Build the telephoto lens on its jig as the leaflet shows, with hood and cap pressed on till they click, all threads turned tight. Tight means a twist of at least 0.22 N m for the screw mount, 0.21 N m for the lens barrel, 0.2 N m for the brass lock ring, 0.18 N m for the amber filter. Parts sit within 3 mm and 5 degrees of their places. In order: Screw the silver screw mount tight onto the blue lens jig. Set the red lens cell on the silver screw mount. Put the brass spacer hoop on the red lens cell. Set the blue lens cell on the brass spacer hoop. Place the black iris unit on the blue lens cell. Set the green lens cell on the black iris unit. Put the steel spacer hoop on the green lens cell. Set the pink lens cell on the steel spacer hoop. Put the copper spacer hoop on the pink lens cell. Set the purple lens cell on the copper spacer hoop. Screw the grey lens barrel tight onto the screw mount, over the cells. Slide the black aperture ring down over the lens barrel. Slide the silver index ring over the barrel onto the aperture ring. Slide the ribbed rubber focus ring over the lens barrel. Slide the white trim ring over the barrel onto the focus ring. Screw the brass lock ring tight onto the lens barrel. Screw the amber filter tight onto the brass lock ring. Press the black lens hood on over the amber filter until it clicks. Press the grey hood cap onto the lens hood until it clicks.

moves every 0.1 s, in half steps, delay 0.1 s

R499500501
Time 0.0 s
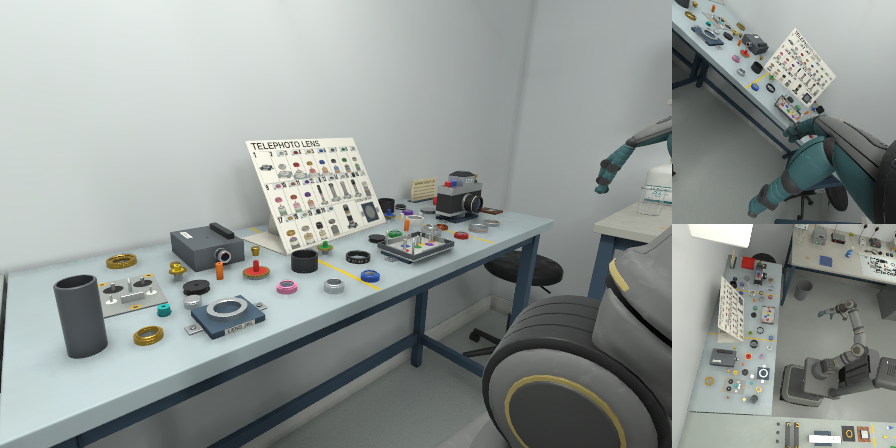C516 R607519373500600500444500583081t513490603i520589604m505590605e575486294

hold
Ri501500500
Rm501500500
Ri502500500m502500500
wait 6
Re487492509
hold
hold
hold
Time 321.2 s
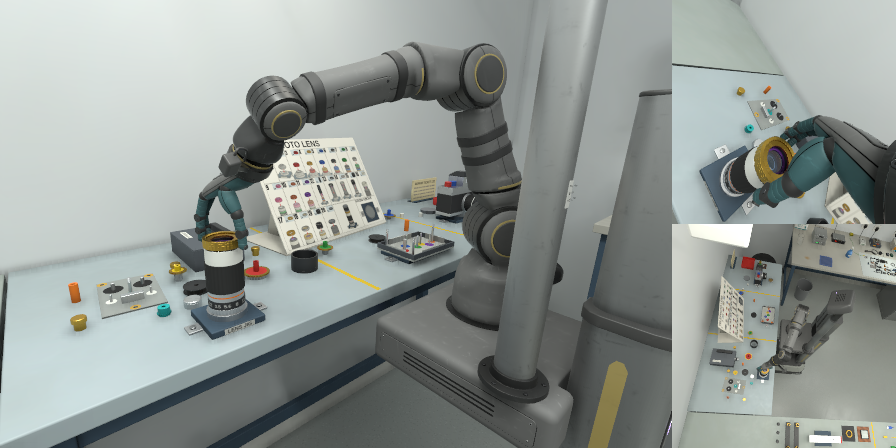C516 R459542384501600500407501536070t513498605i520580606m505581605e557480405

R497496503500382503500
R496496504498384504500
R496496504497380503500
R497496503496376501500
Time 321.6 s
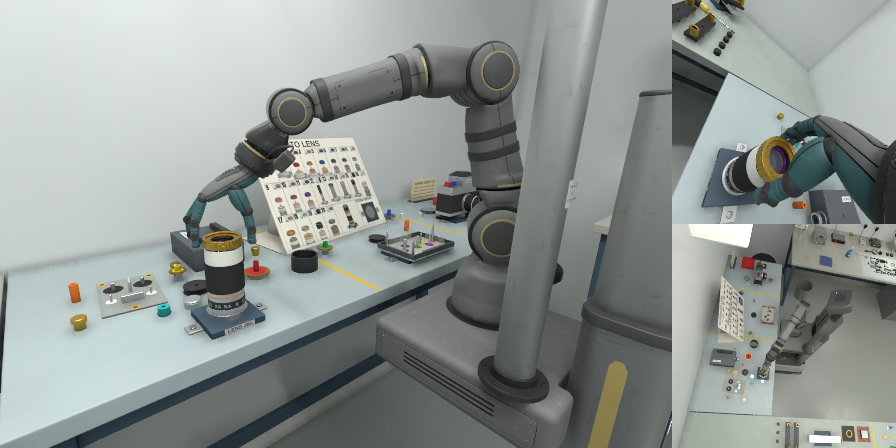C516 R459542384501600501403501478069t513499605i520580606m505580605e559479408

R497494500497370500500
R499494501496368501500
R499496501497368500500
R500498503497368500500
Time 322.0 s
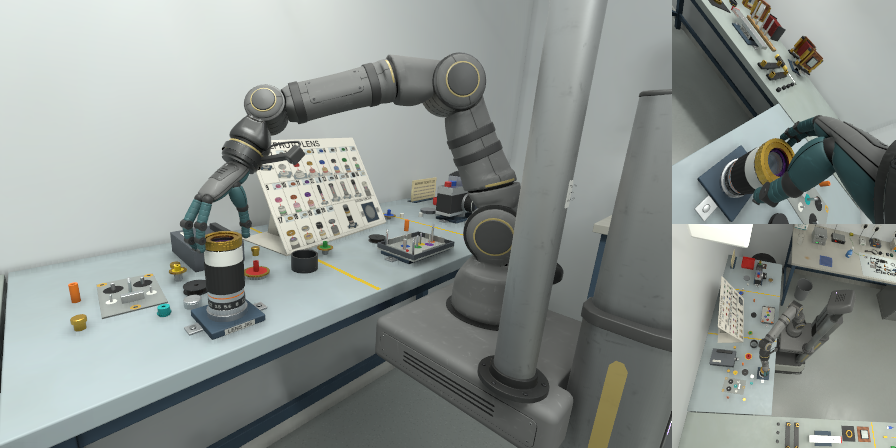C516 R459541384500600501442501419069t513499605i520580606m505580605e548484417

R500498503497368500500
R501500504499376499500
R503502506499412499500
hold
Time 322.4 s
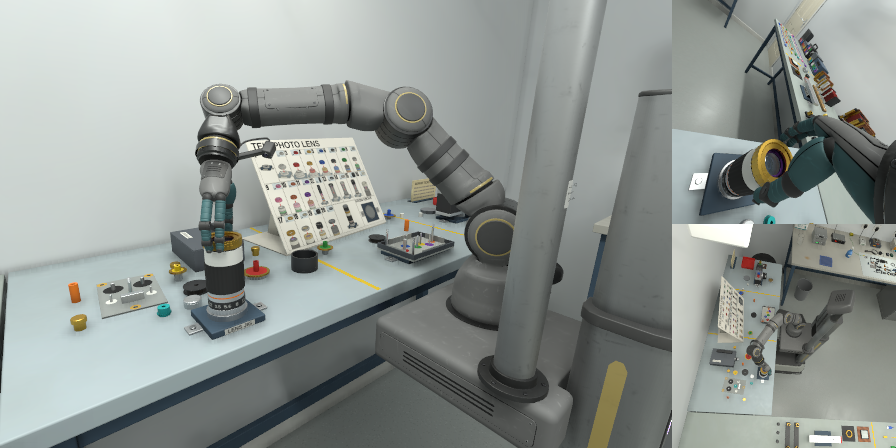C516 R458541384500600500513500401069t513499605i520580606m505580605e529498422

R503500503500484500500
hold
hold
hold
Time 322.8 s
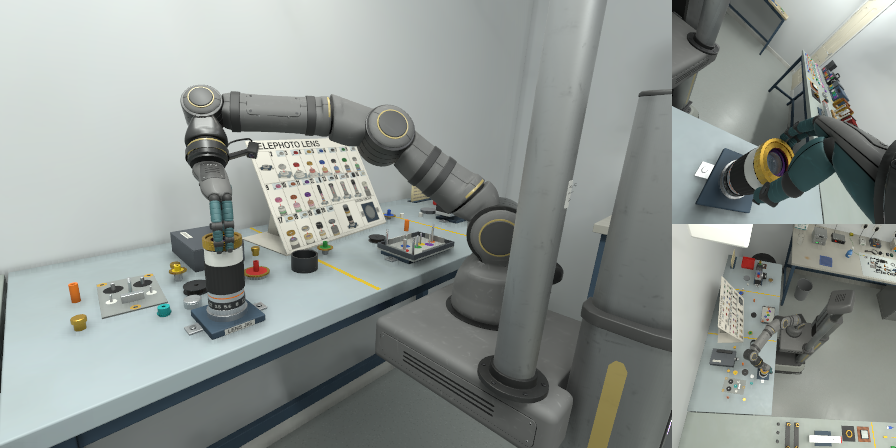C516 R458541384500600500533500406069t513499605i520580606m505580605e524504420

hold
Rt500502500i500499500m500497500
Rt500505500i500497500m500495500
hold
Rt499504500i500497500m500495500
Rt499504500i500497500m500495500
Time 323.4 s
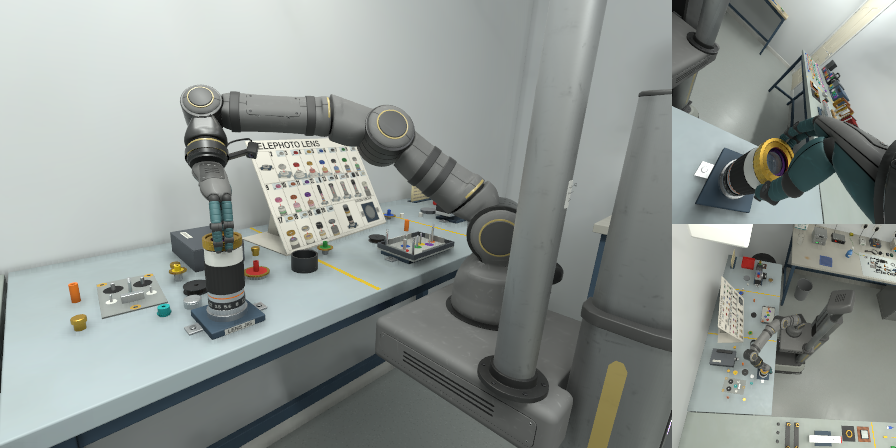C516 R458541384500600500533500406062t513502605i520578606m505576605e524504419

Rt500504500i500497500m500495500
Rt500504500i500497500m500495500
Rt500499500i500497500m501500500
Ri500497500
Ri500497500
Ri500501500m500499500
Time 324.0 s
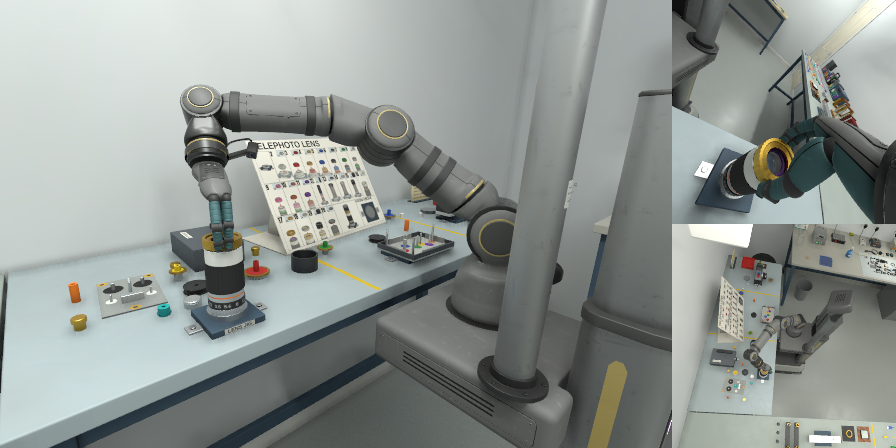C516 R458541384500600500533500406055t513505605i520573606m506572605e524504419

Rt501511500i500497500m499494499
Rt501522498i499491499m499489498
Rt502529496i499487499m499486497
R501498501500506500500i499487499
R503498500500542500500t502528495i499485499m500485497
R503498500500582500500
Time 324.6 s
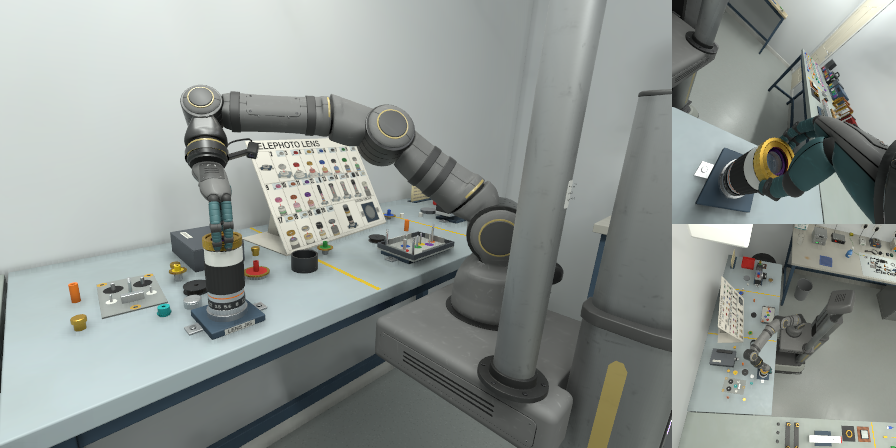C516 R458542384500600500531500405052t512507605i520572605m505571605e524504420

R504498502500614500500
R503498503500628500500
R503498503500634500500
R503500503499636501500
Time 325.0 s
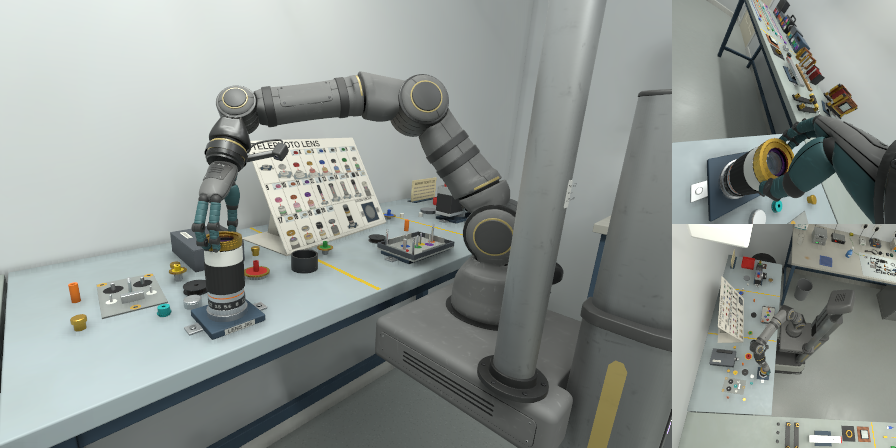C516 R458541384500600501470501405051t511507605i520571606m505571605e538491422

R503500503500636503500
R503498503500634503500
R503498503499628501500
R503498503499622501500
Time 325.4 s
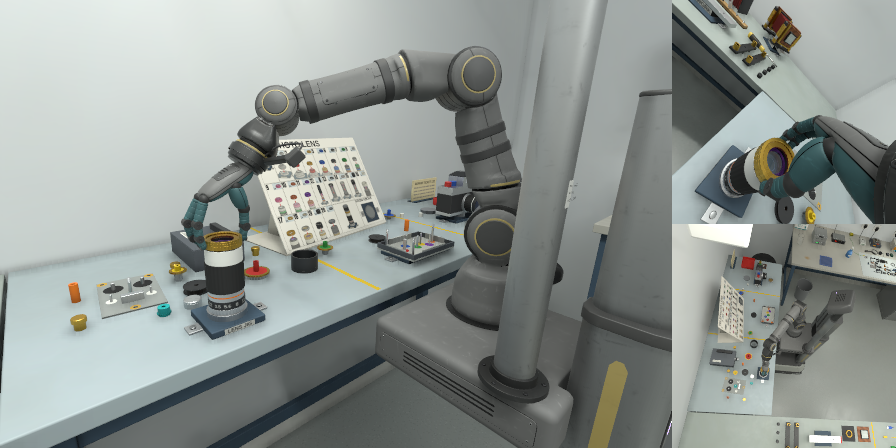C516 R458542384501600501412501453051t511508605i520571606m505571605e555481412

R503498500499618501500
R501498501501620501500
R501498501501624501500
R501498501503630503500
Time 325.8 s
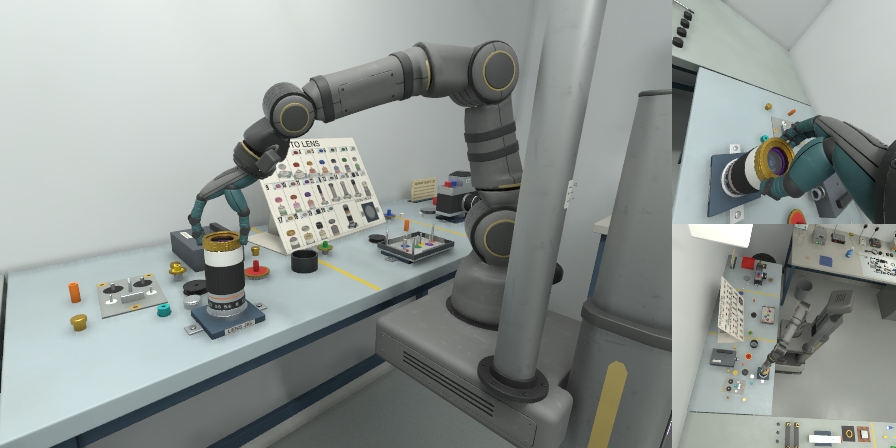C516 R459542384501600499402501519051t511508605i521572606m505572605e559479406

R500498503503632503500
R500498503504634502500
R500498503503636500500t504527495i498485498m500484497
R501498501503636500500
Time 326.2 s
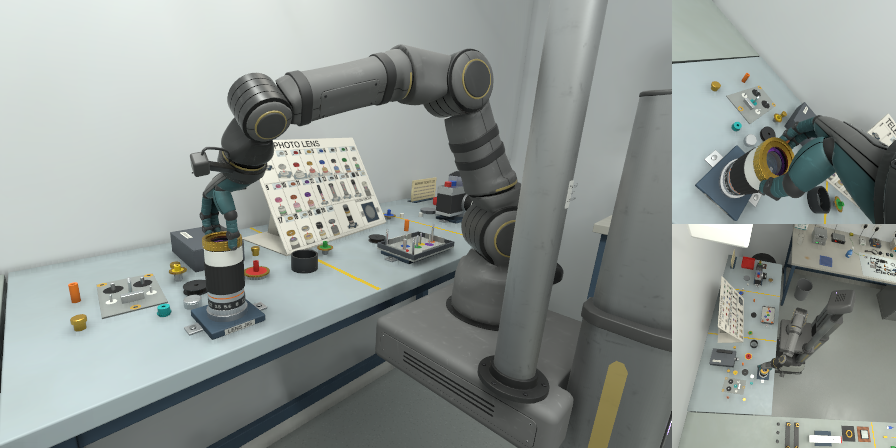C516 R458542384500600499450501586051t512508605i521572606m505571605e543486400

R501498501503612500500
R503498500503570500500
hold
hold
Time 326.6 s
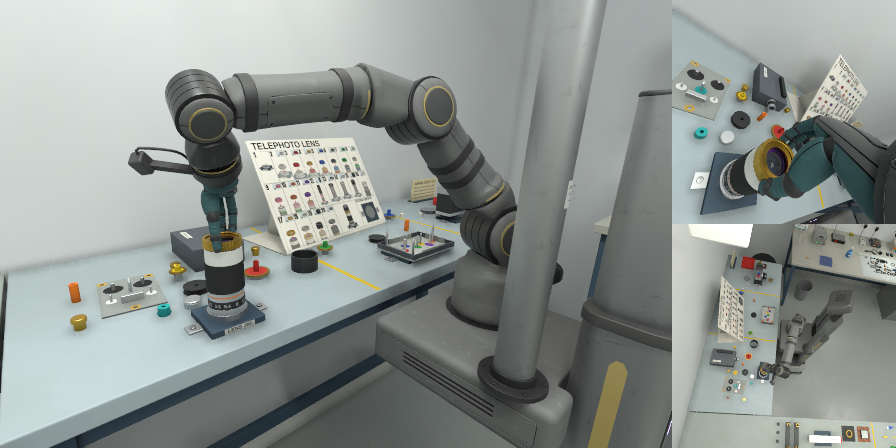C516 R458542384500600501497499600051t513507605i520571605m505571605e532495394

hold
R501498501
Rt502522497i499489499m500489498
R501498501500496500500t500507500i499496500m500496500
R501498501500494500500t500499500i500501500m500501500
R501498501500490500500t500499500i500501500m500501500
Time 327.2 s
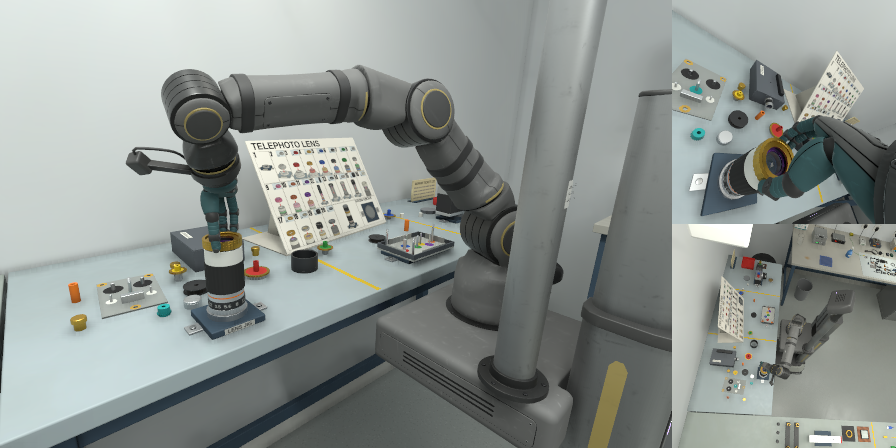C516 R458542384500600501497499600052t513507605i520572605m505571605e532495394

R501498501500482500500t500498500i500502500m500502500
R500498503500450500500t500498500i500502500m500502500
R500498503497412500500t500494500i500505500m500505500
R503498503499386499500t500493500i500508500m500509500
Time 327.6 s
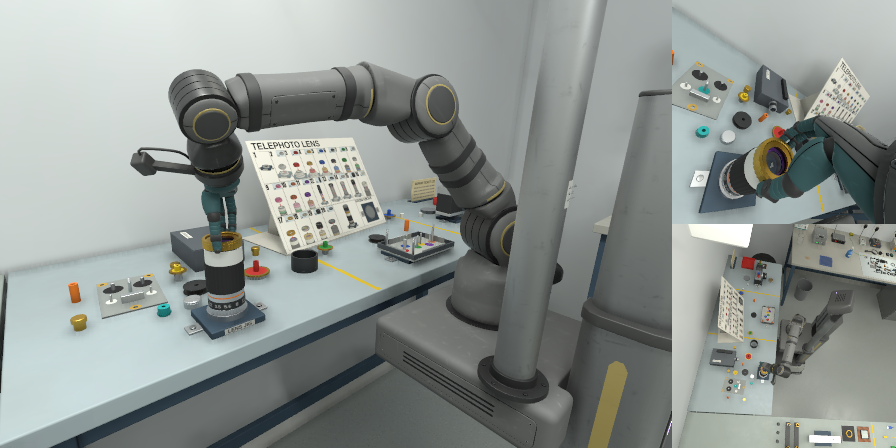C516 R458542384500600501485499599057t513504605i520574605m505574606e535492395

R503498503500374500500t499495500i500505500m500506500
R503498503501370501500
R501500501500370500500
R503500500499374501500
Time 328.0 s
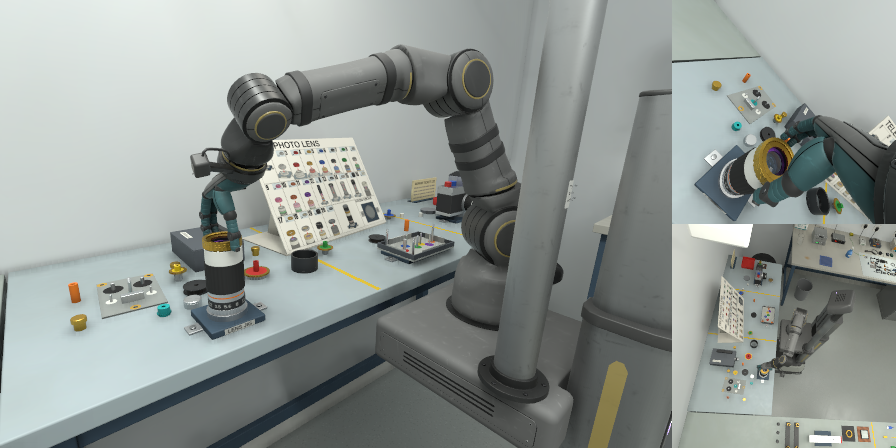C516 R458542384501600500426500567070t513498605i520581605m505581606e550483403

R501498501499378501500
R500496503499382501500m501499500
R496494504500384503500t500501500
R496496504499382501500
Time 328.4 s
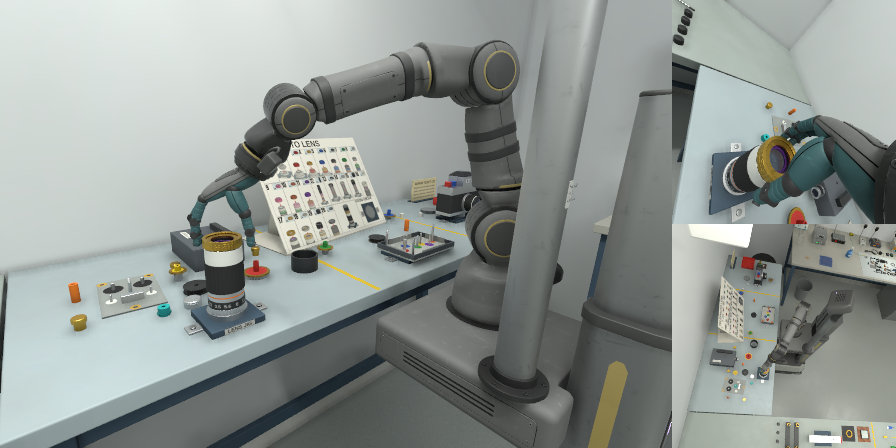C516 R459542384502600501400502494070t513498605i520580605m505580606e559479407

R496496501497378503500
R497496503496372501500
R499496501496368501500
R499496501496368501500e400560572
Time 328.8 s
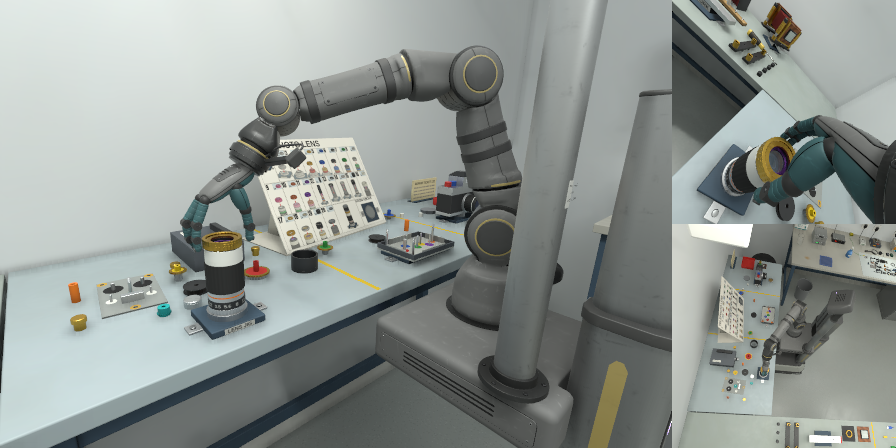C516 R459542384501600502427502431069t513499605i520580605m506580606e550483415

R499496501497368500500
R500496503497368500500
R501498504499370499500
R503502506500392500500
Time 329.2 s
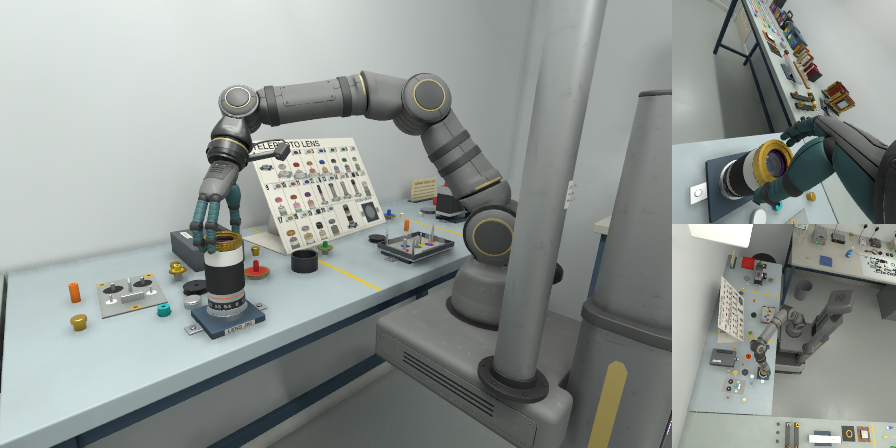C516 R458541384500600501486500401069t513499605i520580605m506580606e537492423

R503504506500434500500
R503502503500470500500
hold
hold
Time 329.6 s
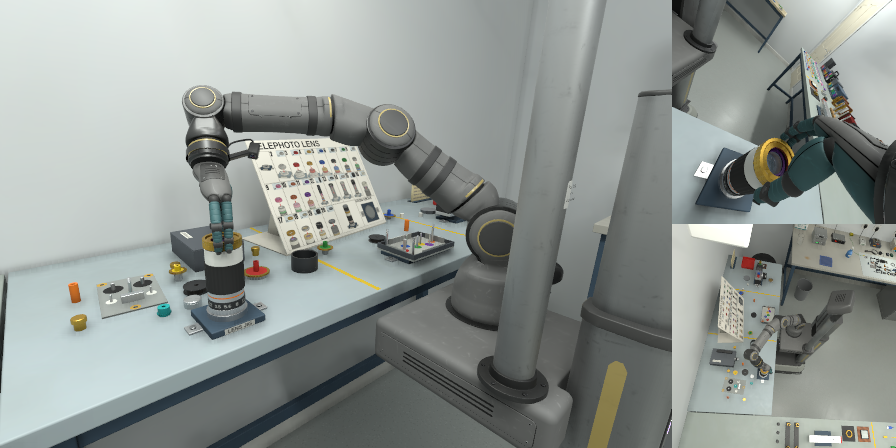C516 R458542384499600500532500405069t513499605i520580605m506580606e524504421

hold
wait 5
R501498501t500504500i500495500m500496500
hold
Rm500496500
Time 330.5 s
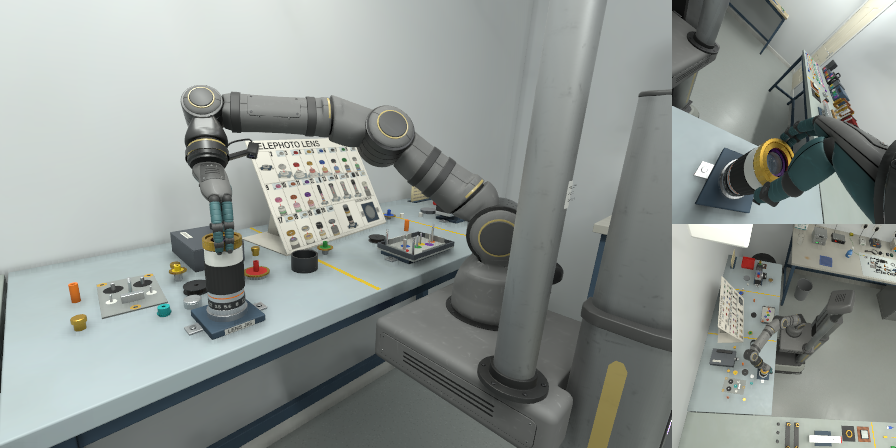C516 R458542384500600500533500406067t513500605i520579605m506579606e524504420

Rt500503500i500495500m500495500
Rt500503500i500495500m500495500
Rt500503500i500495500m500495500
Rt500499500i500495500m500495500
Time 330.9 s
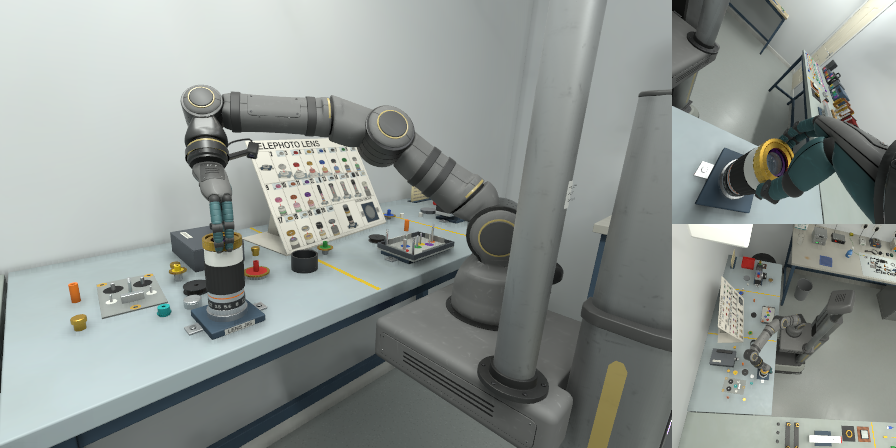C516 R458542384500600500533500406056t513504605i520572605m506572606e524504420

Rt500505500i500497500m500497499
R501498501t501521498i499491499m499491498
Rt502536493i499484498m499485496
R501498501500522500500t503539491i498482497m499482495
R500498500500562500500t503539490i498479497m500480495
R503498500500600500500m500480495
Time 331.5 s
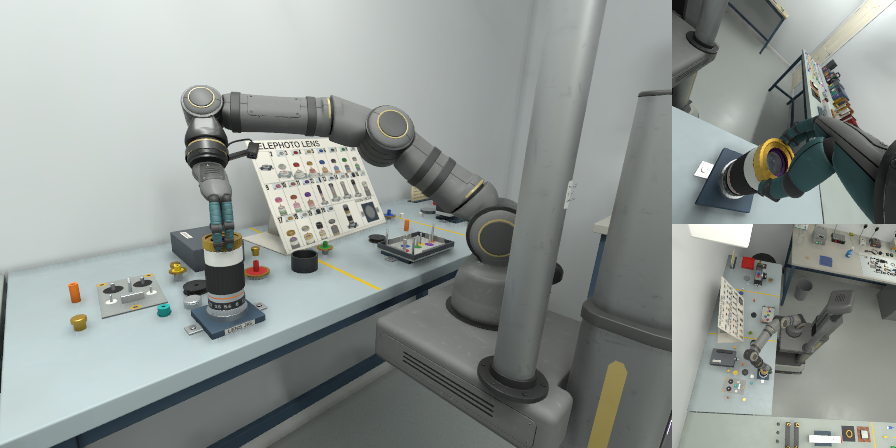C516 R458542384500600500527500404051t512507605i520570605m505570605e527501422

R503498500500622500500
R501498501500630500500
R501498501500632500500
R503498503499632501500
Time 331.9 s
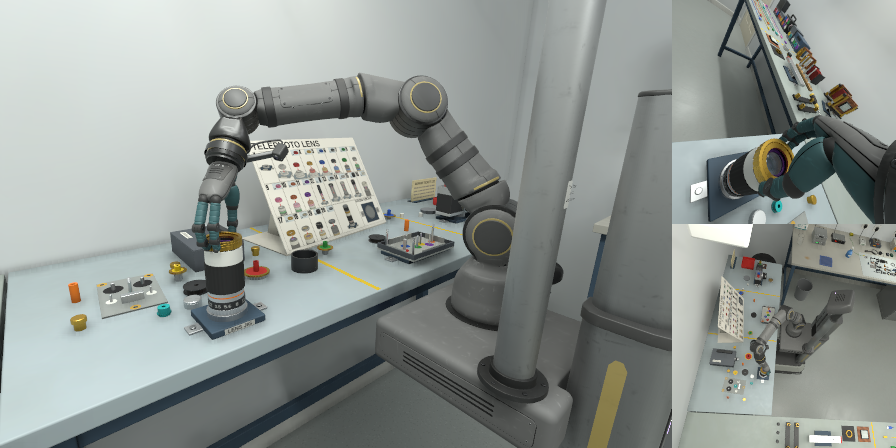C516 R458542384500600501470501405051t512506605i520569605m505570605e540490422

R503498503499632501500
R503498503500630503500
R504498502501624501500
R504498502500618500500
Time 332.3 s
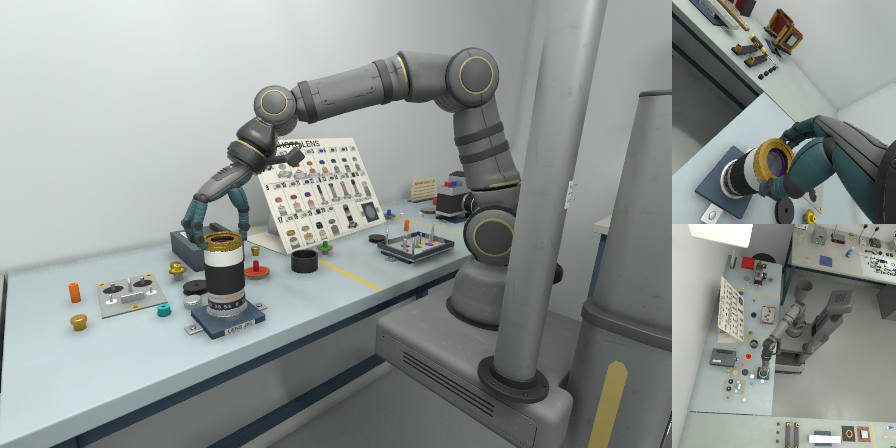C516 R458542384501600501409501460051t511507605i520570605m505570605e558480409

R503498500500618500500
R503498500501620501500t506538490i498478496
R503498500503624503500
R501498501503628503500
